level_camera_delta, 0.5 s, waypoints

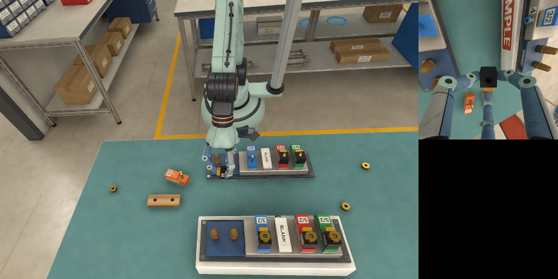R -11 620 409, -5 91 -40, -59 -35 -73, 31, tips 0 -23 146, 22 12 146, -20 11 146. Base. Camera 758, -6 76 65, 100 8 0

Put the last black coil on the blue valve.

R536486531504566468485t500508497i490493496m508495496
